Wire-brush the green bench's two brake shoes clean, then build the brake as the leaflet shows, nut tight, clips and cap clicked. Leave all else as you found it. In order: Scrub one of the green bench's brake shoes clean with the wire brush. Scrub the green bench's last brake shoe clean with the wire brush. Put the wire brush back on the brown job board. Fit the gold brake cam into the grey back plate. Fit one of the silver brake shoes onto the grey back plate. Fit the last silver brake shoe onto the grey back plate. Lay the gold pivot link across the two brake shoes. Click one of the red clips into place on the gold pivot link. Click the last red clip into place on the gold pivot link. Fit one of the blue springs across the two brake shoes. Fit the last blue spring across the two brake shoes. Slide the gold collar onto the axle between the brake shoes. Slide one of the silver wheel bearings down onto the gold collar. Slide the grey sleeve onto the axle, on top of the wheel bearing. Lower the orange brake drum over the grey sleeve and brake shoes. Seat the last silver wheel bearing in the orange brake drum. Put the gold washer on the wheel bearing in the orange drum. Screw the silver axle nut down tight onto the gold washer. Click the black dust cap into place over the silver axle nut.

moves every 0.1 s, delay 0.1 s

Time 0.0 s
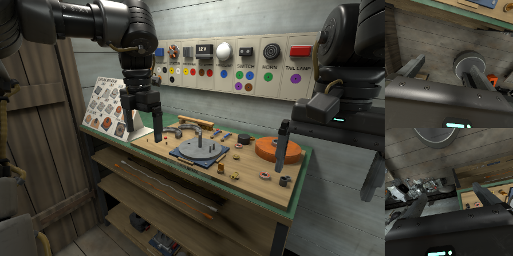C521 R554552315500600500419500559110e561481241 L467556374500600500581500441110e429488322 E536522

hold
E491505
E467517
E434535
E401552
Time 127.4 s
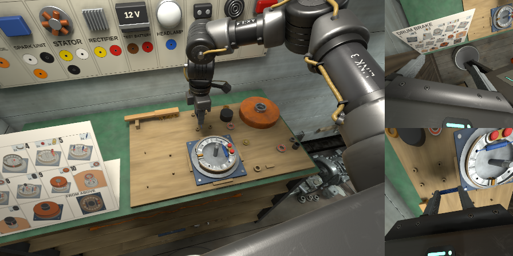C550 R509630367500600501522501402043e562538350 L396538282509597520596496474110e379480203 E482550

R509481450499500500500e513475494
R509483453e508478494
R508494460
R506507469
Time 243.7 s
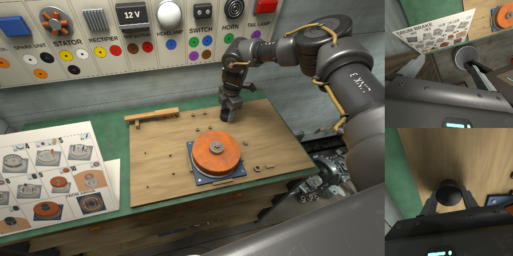C550 R539652392500600500538500408053e574553350 L396538282509597520596496474110e379480203 E482550

R500500500500500500490
hold
hold
hold
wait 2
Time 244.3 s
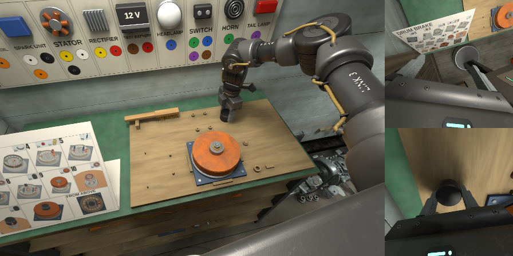C550 R539653392500600500538500408053e574552350 L396539282509597520596496474110e379480203 E482550

R500487499
R499475497
R496468488500499500500
R491469475
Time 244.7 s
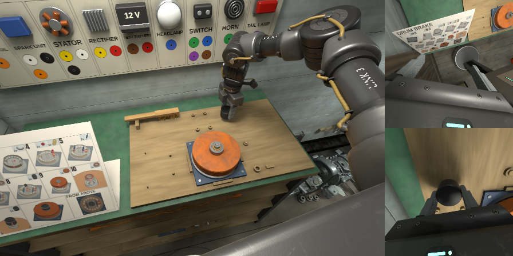C550 R539646391500600500538500408053e575549350 L396539282509597520596496474110e379480203 E482550

R486472464500498500500
R484476457
R483478454499498500500
R482479454499498500500e501484497
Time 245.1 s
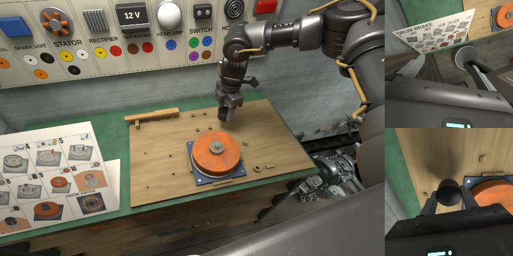C550 R533635376500600501541501409053e581541348 L396539282509597520596496474110e379480203 E482550

R482479454499498500500e497481497
R482479453499498500500e494484498
R482479453499498500500
R482479454499498500500
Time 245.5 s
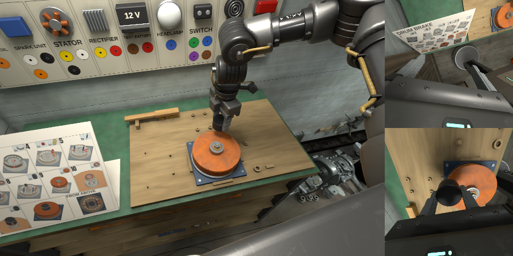C550 R526626356500600501543501410053e582534347 L396539282509597520596496474110e379481203 E482550

R483483458499498500500e482478497
R485489463e479476496
R490502473e484492500
R495513487
